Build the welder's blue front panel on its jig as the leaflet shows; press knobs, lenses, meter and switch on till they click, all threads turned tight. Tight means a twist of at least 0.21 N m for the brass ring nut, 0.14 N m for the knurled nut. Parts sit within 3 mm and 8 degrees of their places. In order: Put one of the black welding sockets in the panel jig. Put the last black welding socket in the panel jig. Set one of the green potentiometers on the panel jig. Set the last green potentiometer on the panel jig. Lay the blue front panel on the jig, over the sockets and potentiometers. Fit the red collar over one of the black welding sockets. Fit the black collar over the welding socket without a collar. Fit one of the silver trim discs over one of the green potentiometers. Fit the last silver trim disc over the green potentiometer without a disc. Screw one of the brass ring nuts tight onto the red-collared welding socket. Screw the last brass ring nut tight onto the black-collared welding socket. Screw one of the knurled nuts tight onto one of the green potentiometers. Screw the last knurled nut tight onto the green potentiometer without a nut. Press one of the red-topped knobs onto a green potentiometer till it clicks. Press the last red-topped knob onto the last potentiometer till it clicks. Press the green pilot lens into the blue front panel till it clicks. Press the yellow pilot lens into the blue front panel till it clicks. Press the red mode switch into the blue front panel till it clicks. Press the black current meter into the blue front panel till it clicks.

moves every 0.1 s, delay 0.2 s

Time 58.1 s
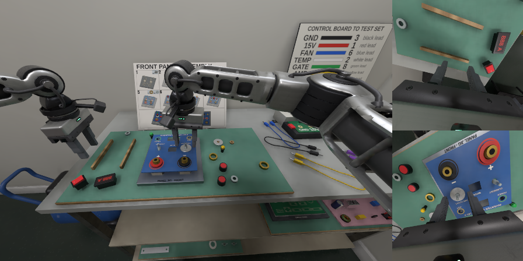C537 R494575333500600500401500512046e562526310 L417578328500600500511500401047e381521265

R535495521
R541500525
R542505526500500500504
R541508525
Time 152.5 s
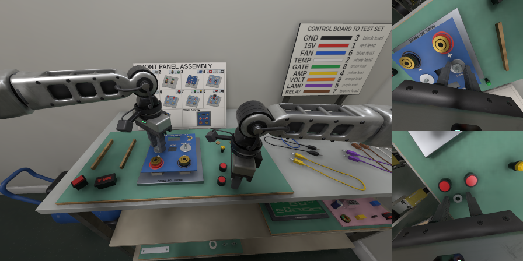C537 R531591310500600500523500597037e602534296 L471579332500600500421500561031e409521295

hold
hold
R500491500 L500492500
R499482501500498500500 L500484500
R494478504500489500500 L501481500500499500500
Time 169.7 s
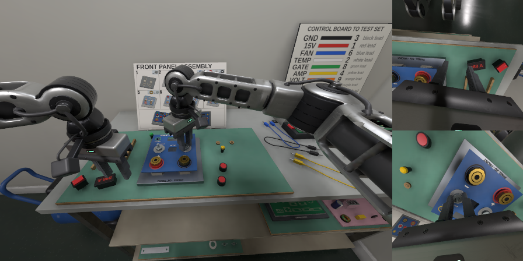C537 R493579333500600500435500424021e561531310 L450578305500600500401500512044e386521273

R500500500500555500500
R500501500500555500500
R499501500500555500500
R499501500500556500500
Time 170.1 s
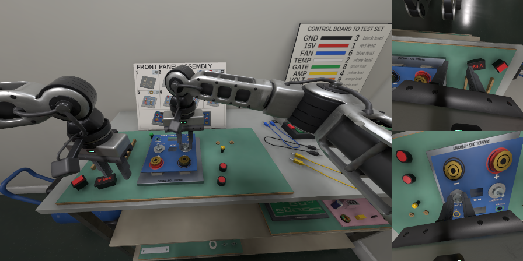C537 R494579333500600500400500490021e562531310 L450578305500600500401500512044e386521273

R499501500500556500500
R499501500500555500500
R499501500501555500500
R499501500501555500500
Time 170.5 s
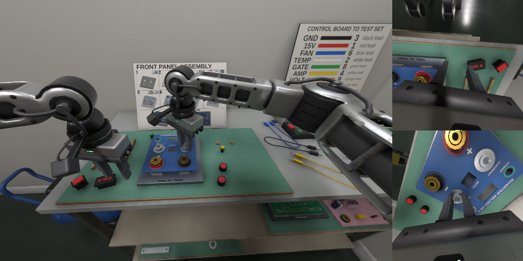C537 R493579333500600500432501573021e561530310 L450578305500600500401500512044e386521273

R499501500500555501500e500496500
R499501500500555501500
R499501500500555500500
R499501500500556500500
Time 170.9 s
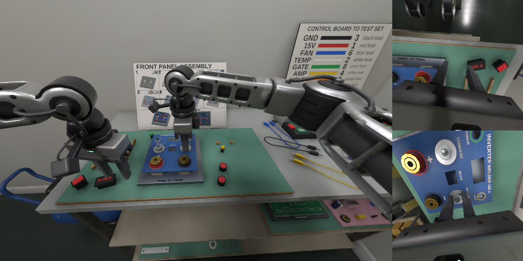C537 R493579333500600500506500600021e561529310 L450578305500600500401500512044e386521273

R499501500500556500500
R499501500500555500500
R499501501500555500500
R499501501501555500500
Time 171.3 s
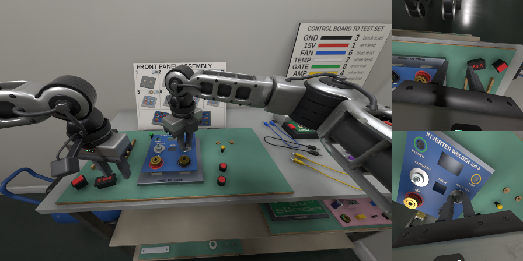C537 R493579333500600500577500564021e561528310 L450578305500600500401500512044e386521273

R499501501501555500500
R500501501500556500500
R500501501500556501500
R500501501501555500500
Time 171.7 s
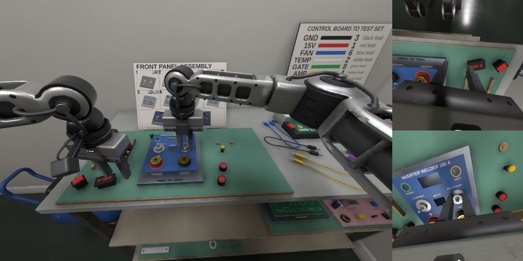C537 R493579333500600500599500488021e561528310 L450578305500600500401500512044e386521273

R500501501500555500500
R500501501500556500500
R500501500500554500500
R500501500500544500500
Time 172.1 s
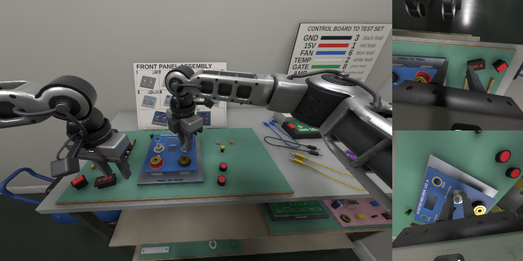C537 R493579333500600500559500419021e562527310 L450578305500600500401500512044e386521273

R500501500500530500510
R500501500500506500509
R500501500500484500500
R500501500500465500500
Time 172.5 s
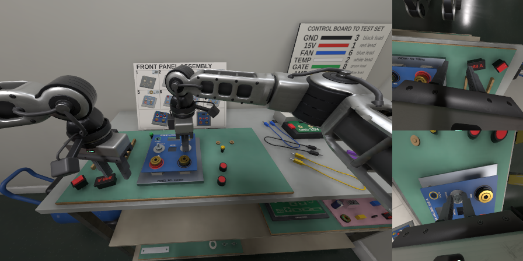C537 R493579333500600500508500400021e562526310 L450578305500600500401500512044e386521273

R500500500500452500500
R500500500500447500500
R500500500500447500500
R500500500500448500500
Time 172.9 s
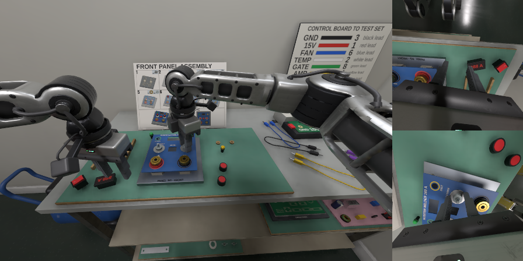C537 R493579333500600500551500414030e562527310 L450578305500600500401500512044e386521273

R500500500500448500500
R499500500500447500500
R500500500500447500500
R500500500500447500500
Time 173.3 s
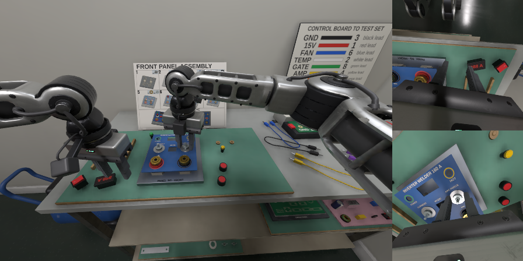C537 R493579333500600500597500474030e562528310 L450578305500600500401500512044e386521273

R500500500500447500500
R500500500500447500500
R500500500500448500500
R500500500500448500500
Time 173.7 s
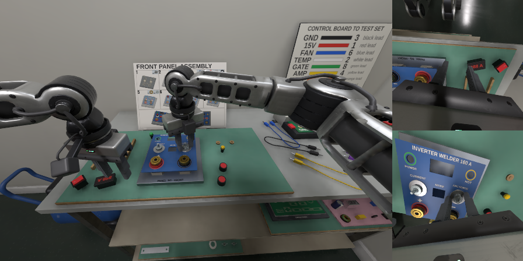C537 R493579333500600500582500558030e562529310 L450578305500600500401500512044e386521273

R500500500500447500500
R500500500500447500500
R500500500500447500500
R500500500500448500500
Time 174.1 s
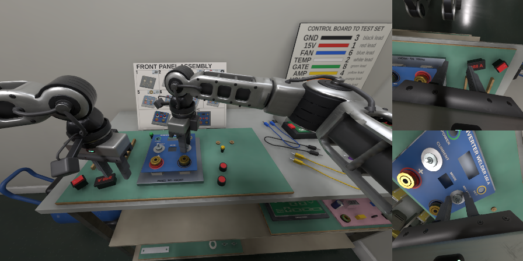C537 R493579333500600500527500596030e562529310 L450578305500600500401500512044e386521273

R500500500500448500500
R500500500500447500500
R500500500500447500500
R500500500500447500500
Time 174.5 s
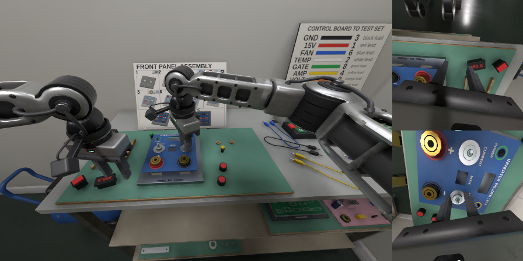C537 R493579333500600500444500583030e562530310 L450578305500600500401500512044e386521273

R500500500500449500500
R500500500500458500500
R500500500500470500500
R500500500500484499500
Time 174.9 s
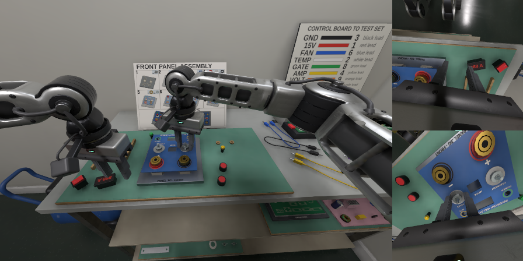C537 R493579333500600500404500530030e562530310 L450578305500600500401500512044e386521273

hold
R500500500500499500500
hold
hold
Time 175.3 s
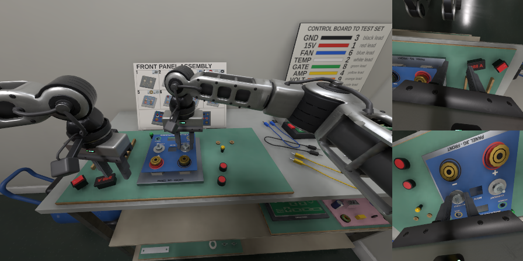C537 R493579333500600500400500501030e562530310 L450578305500600500401500512044e386521273

R500500500500511500481
R500500500500524500500
R500500500500537500500
R500500500500547500500
